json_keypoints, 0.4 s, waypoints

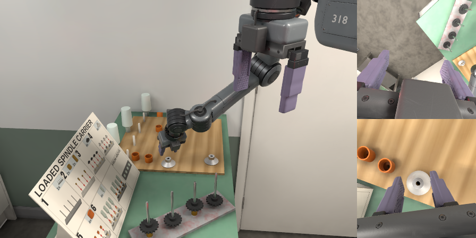R 278 -531 80, -9 -49 -87, -99 17 0, 47. L 392 -3 538, 0 0 -100, 0 -100 0, 94. Base. Camera 757 310 738, -47 -74 -47, -84 54 -1
{"right": {"points": [288.3, -472.4, 184.2, 310.8, -536.9, 80.1, 244.8, -525.5, 80.3]}, "left": {"points": [391.9, -2.7, 657.6, 391.9, -59.6, 537.6, 391.9, 54.4, 537.7]}, "base": [0.0, 0.0, 0.000]}

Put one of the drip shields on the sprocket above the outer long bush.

{"right": {"points": [288.4, -474.3, 149.6, 311.4, -539.0, 45.7, 245.4, -527.7, 45.6]}, "left": {"points": [392.0, -2.7, 657.7, 392.0, -59.6, 537.7, 392.0, 54.4, 537.7]}, "base": [0.1, 0.2, 0.000]}
